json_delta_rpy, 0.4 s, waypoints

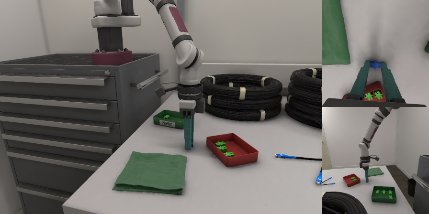R 489 60 774, 0 0 -100, -70 72 0, 27. Camera 978 -285 1085, -84 44 -32, 47 88 -3

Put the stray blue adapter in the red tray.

{"arm": {"position": {"x": 1.2, "y": 0.4, "z": 16.0}, "rotation": {"roll": 0.1, "pitch": -0.6, "yaw": -2.5}, "grip": 0.00}}
